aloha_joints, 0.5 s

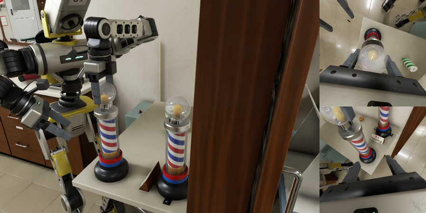R joints 112 70 -112 112 -56 49 -42, 446 -189 1036, 24 66 -71, 94 -34 1, 76. L joints 112 2 -92 72 -68 96 -78, 437 -52 1104, 0 -1 -100, -51 86 0, 71. Torso joints 409. Base. Camera 1098 -396 1399, -68 60 -42, 66 75 0
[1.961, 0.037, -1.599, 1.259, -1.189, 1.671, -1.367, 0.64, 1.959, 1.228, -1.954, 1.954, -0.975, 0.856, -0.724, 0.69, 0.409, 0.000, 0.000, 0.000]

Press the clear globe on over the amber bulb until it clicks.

[1.942, 0.043, -1.610, 1.281, -1.203, 1.650, -1.358, 0.55, 1.959, 1.229, -1.954, 1.955, -0.975, 0.856, -0.724, 0.69, 0.409, 0.000, 0.000, 0.000]
